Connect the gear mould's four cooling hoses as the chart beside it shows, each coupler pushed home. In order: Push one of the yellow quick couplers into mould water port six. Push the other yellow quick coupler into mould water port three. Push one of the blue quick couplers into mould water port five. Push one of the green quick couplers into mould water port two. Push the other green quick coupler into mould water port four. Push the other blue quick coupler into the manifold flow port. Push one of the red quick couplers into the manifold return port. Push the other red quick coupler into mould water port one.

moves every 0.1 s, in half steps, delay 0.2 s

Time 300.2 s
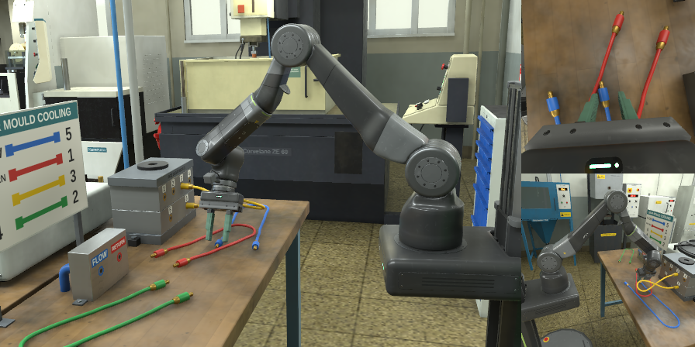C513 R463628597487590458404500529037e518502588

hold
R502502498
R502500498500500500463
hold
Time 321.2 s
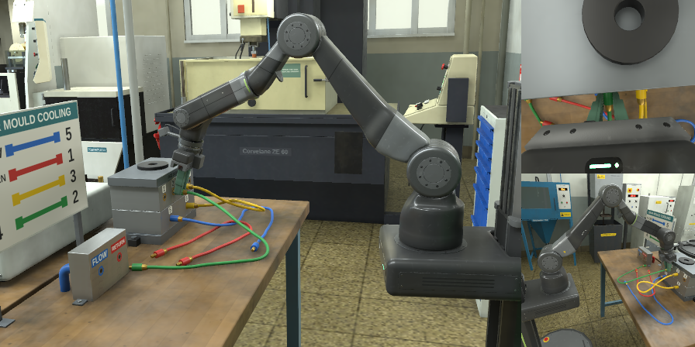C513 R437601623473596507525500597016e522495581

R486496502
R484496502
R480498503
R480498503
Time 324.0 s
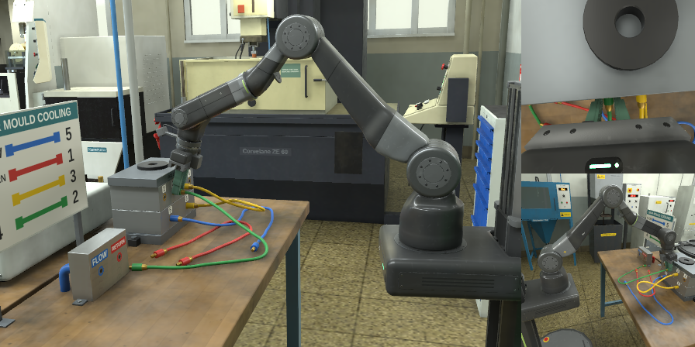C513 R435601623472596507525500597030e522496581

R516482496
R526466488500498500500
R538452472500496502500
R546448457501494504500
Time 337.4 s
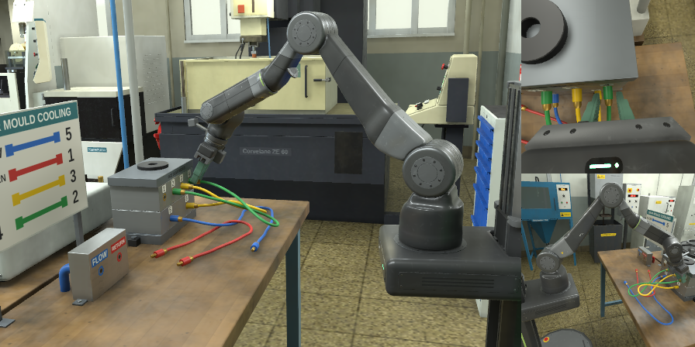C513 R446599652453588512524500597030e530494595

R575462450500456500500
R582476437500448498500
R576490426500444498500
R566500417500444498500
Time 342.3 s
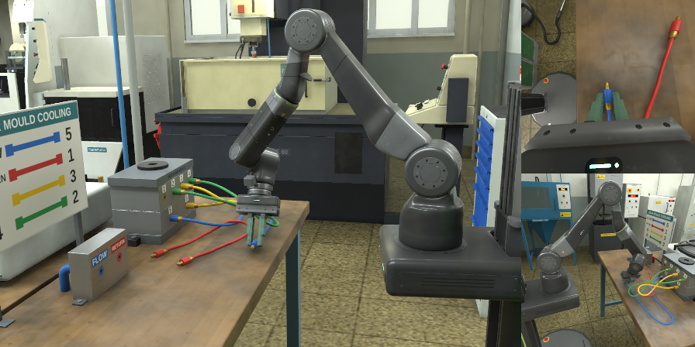C513 R490627588489588454403500523016e528493588

R490404489500526500500
R483402480500534500500
R471410468500536500500
R461422455500536500500
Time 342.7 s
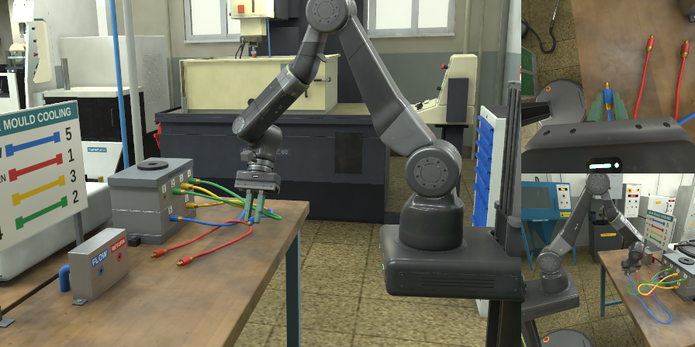C513 R489610587483588456407500537016e540482582

R451442445500536500500
R446458437500538500500
R442470436500538500500
R441478434500538500500
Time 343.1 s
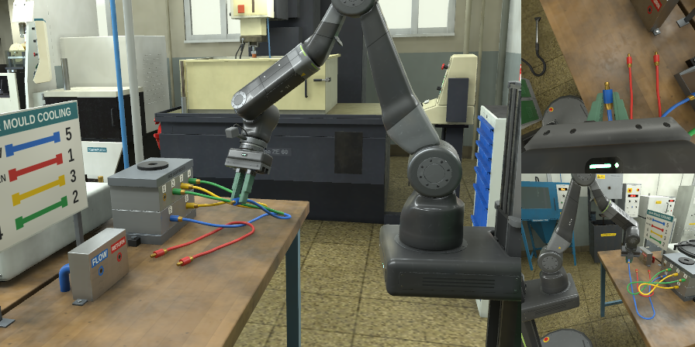C513 R479595577472589463420500560016e551474571

R441484434500536502500
R441490434500536502500
R444496436500538500500
R444500436500538500500
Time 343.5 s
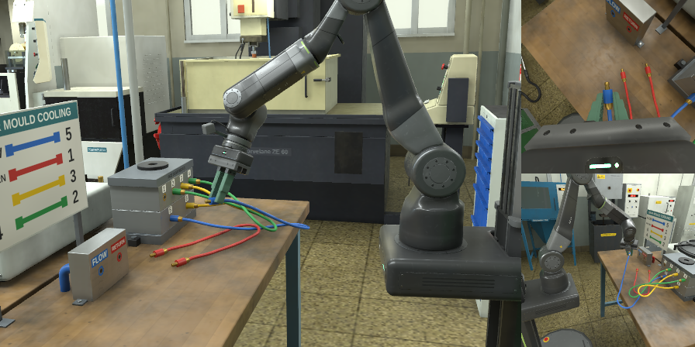C513 R466591563463589472440500580016e552472562

R443504434500538500500
R441508434498538502500
R441512434498538502500
R442516436500538500500
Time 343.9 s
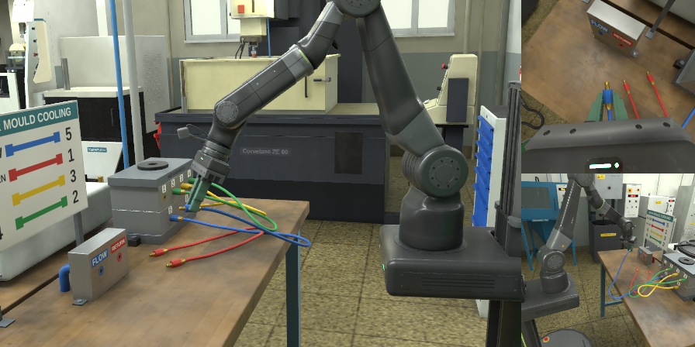C513 R454591549457589484464500593016e547475553

R444522436500538500500
R444530436498538500500
R442542440498538502500
R443552446500538502500
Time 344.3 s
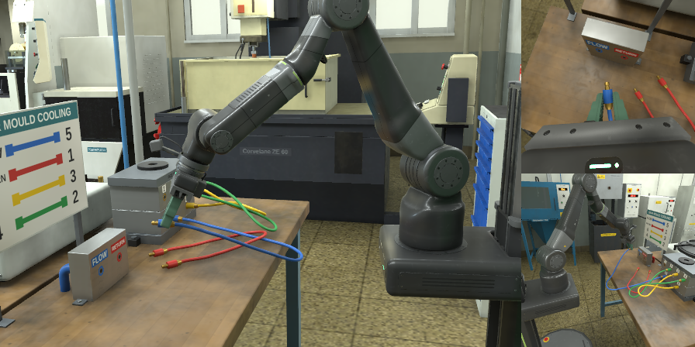C513 R441596535455589496491499600016e538481543

R446556462500534500500
R448556478498528500500
R454552493498520500500
R462544500498514500500
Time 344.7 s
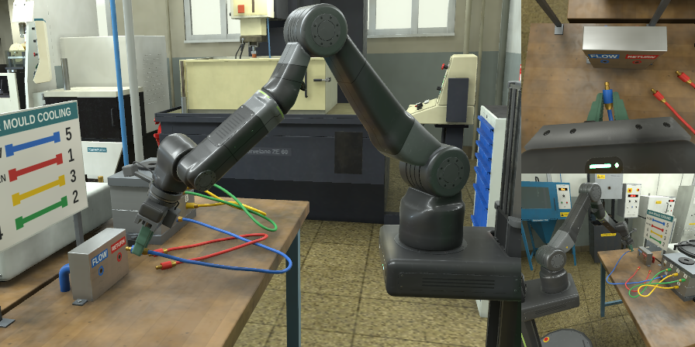C513 R428607525456589508516499599016e525494532

R470534504
R477526506500502502500
R485516506
R492508503
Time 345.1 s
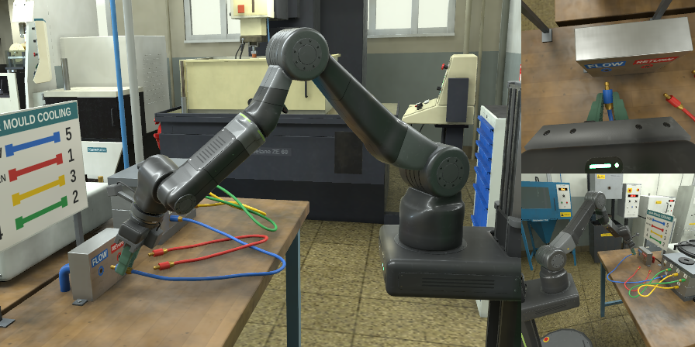C513 R420617524456589511525500597016e516505529

R498502502
R500500502
hold
hold
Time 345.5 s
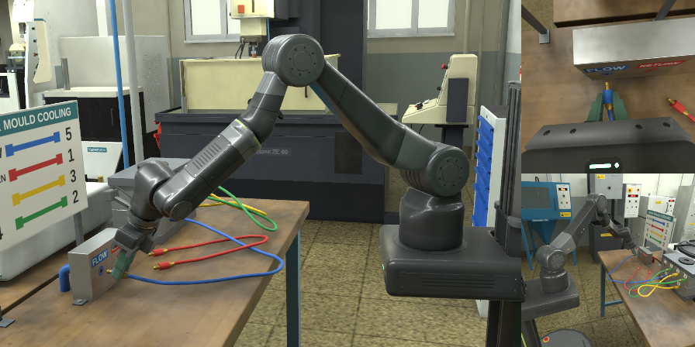C513 R418619525456589512525500597016e514508528

hold
hold
hold
R503496504
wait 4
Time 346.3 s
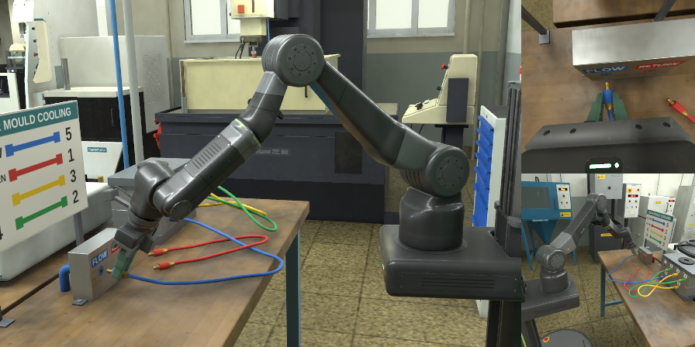C513 R418619525456589511525500597016e514508529

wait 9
R502498502
hold
R501498504499502496500
R497498505497502492500
R494496503496500488500
R494496503496500488500
R494496503496500486500
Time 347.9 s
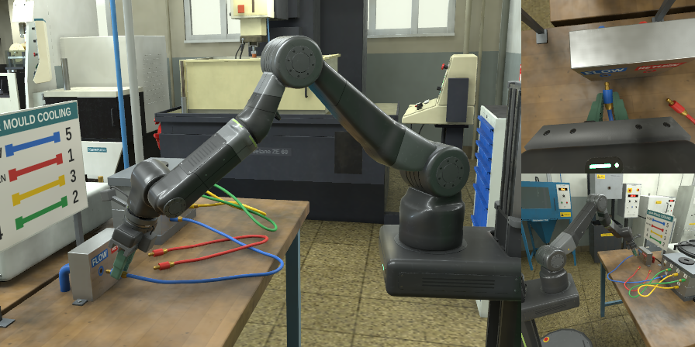C513 R417619525460591510525500597016e513509529

R494496503497502490500
R492496503
R492498503500500498500
R492498503
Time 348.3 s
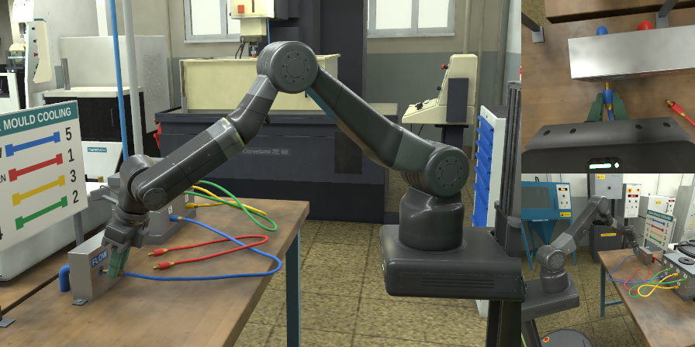C513 R416619526467594509526500597016e511511530

R493498505
R493496505
R491498505
R491498505
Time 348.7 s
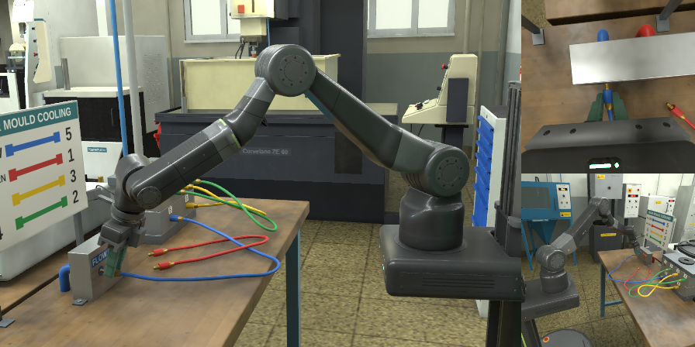C513 R414618526467594508525500597016e510513530

R491498505
hold
hold
hold
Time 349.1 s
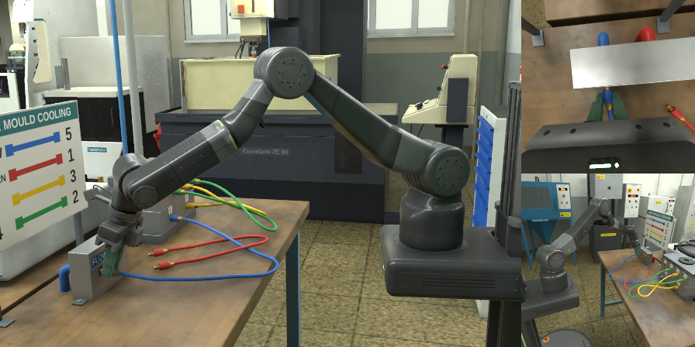C513 R413618526468594508525500597016e509514530

R493498505
R489498506
R487498506
R483500509
R481500509
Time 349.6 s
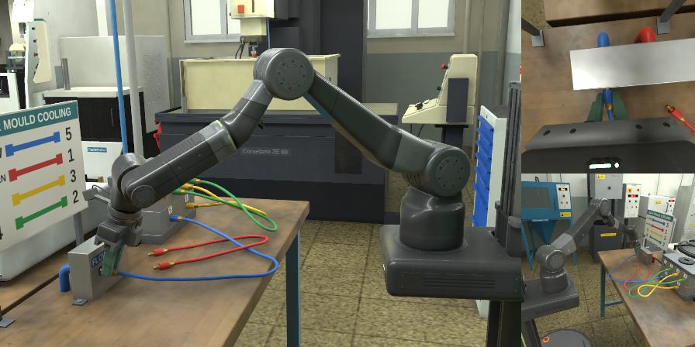C513 R413618526469595508525500597016e509514530

R479500509
R481500509
R479500509
hold
